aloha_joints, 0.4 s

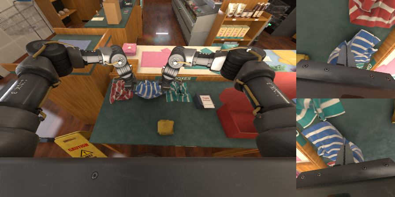R joints 87 17 -99 85 -69 -7 70, 585 -97 957, 15 13 -98, -99 5 -14, 2. L joints 91 16 -106 83 -64 -1 64, 595 103 958, 13 -15 -98, 99 -5 14, 2. Torso joints 817. Base. Head 0 54. Camera 123 0 1503, 58 0 -81, 0 -100 0
[1.583, 0.288, -1.847, 1.457, -1.113, -0.024, 1.112, 0.02, 1.526, 0.294, -1.736, 1.491, -1.209, -0.118, 1.221, 0.02, 0.817, 0.000, 0.000, 0.000, -0.001, 0.950]

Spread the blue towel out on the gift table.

[1.685, 0.372, -1.782, 1.643, -1.176, -0.020, 1.213, 0.03, 1.664, 0.342, -1.735, 1.675, -1.234, -0.076, 1.363, 0.03, 0.816, 0.000, 0.000, 0.000, -0.002, 0.949]
